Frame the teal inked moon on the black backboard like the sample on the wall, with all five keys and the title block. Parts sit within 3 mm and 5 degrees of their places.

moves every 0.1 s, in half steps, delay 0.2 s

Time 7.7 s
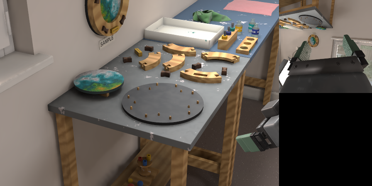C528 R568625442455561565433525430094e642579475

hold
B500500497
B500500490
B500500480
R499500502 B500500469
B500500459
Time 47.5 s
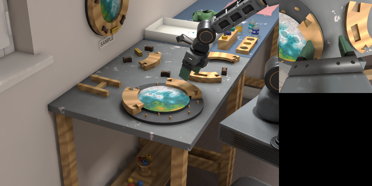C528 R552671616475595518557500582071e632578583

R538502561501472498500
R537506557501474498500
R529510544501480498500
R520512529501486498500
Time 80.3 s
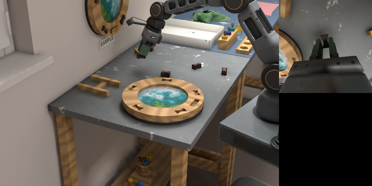C528 R507665648461592497494500600020e594590607

R548502426500514500500
R548502426498514499500
R547506428498512499500
R545506426500512500500
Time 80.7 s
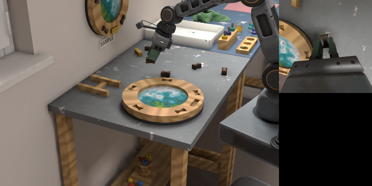C528 R517665633461592501504500600020e604583597

R546508429500514500500
R543508432498512499500
R534510448498508499500
R523514465500506500500
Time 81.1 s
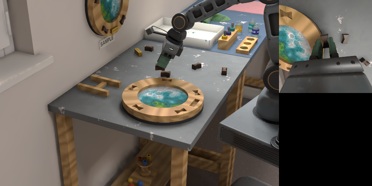C528 R526667618461592505513500599020e615580589

R511520483
R505522494
R500516500498500499500
hold
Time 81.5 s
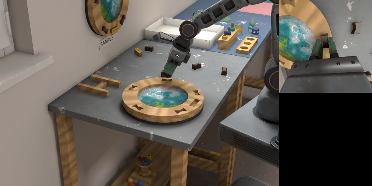C528 R529671613462592506516500599020e617579588

hold
hold
hold
R500506500
R500510500
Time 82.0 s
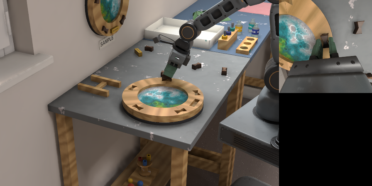C528 R529671613462592506516500599020e616579588

R500512500
R500512500502500501500
R500516500
R500518500
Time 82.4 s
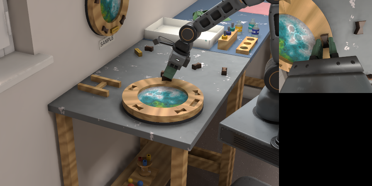C528 R529674613461592507516500599020e615580589

R500512500
hold
hold
R502502501500500500511
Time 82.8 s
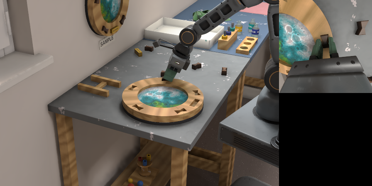C528 R529676613461592507516500599020e614580589

R500500500
hold
hold
hold
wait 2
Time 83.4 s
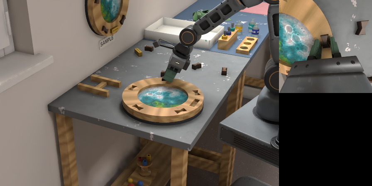C528 R529676613461592507516500599031e614580589

hold
R502484501
R503472502
R515468510498500499500
R534476522500502497520
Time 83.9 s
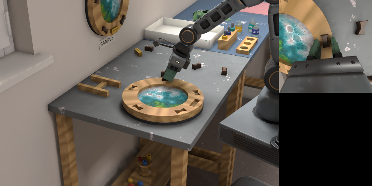C528 R530672613461592507516500599031e616579588

R560484537500502497500
R583488550500502497500
R597494558498502496500
R602498561499502494500
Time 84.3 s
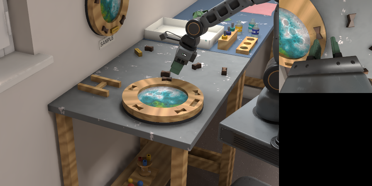C528 R543669622463593506517500599038e625578586

R604500562499504494500
R604500562499504494500
R601502562499504494500
R603506563501502493500
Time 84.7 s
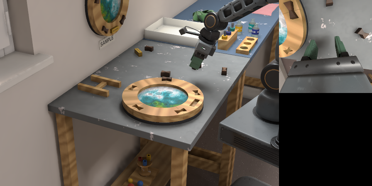C528 R564668634466594506519501598051e633578580

R601510562501502493500
R595514557499504494500
R575524544
R550530530501502496500
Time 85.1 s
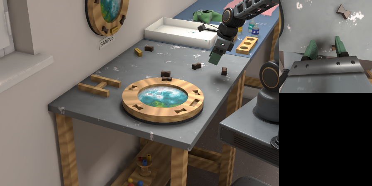C528 R584670645469595506521501598051e632579578

R526532515
R509526507
R502518501
hold
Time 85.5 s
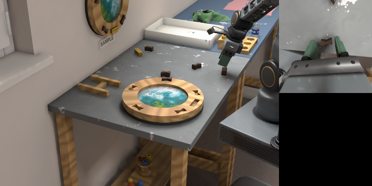C528 R589676648470595506521501598051e630578582

hold
hold
R500514500
R500528500
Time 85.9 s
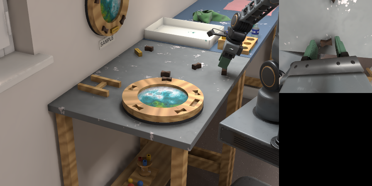C528 R589677648470595506522500598051e630578582

R500530500500498500500
R500522500
hold
hold
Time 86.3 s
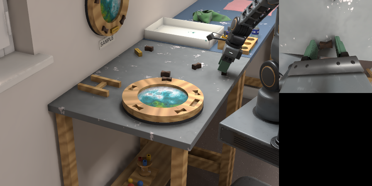C528 R589682648470595506521500598051e628578586

R500500500
R500500500500500500475
hold
R500500500
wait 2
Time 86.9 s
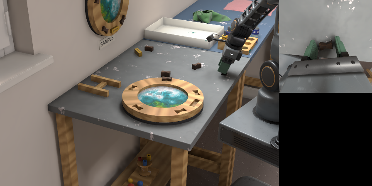C528 R589682648470595506521500598049e628578587

hold
hold
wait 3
R500486500
R498468499
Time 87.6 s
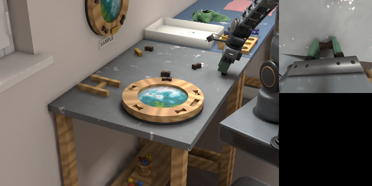C528 R589682648470595506521500598037e628578587

R487444490500498500500
R472430478500494500500
R452436452500490500500
R437454428499486502500
